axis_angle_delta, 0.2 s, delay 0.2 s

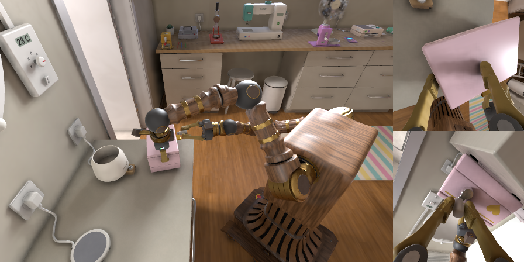R 477 308 77, 51 86 7, -78 50 -38, 16. L 447 441 99, 32 -19 -93, 78 -50 37, 77. Camera -42 717 654, 55 -51 -65, -69 -72 -2

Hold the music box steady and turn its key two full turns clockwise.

right position: 1.3 -0.8 -1.4; rotation: 0.54 0.84 0.00 48.4; gripper: 0.0
left position: 0.2 -0.1 -1.2; rotation: 0.26 0.97 -0.01 1.9; gripper: 6.9
